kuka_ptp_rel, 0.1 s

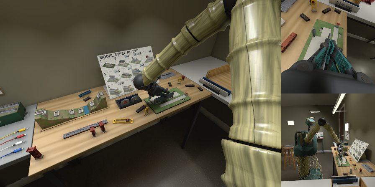R joints 137 27 17 117 84 79 150, 677 -428 68, 9 -77 -63, -99 -12 0, 2. Torso joints 533. Base. Head -22 38. Camera 131 -33 575, 73 -30 -61, -38 -93 0

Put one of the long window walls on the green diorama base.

PTP_REL {A1 -0.11, A2 -0.01, A3 -0.01, A4 -0.08, A5 -0.05, A6 -0.04, A7 0.01}
GRIP(0.0)
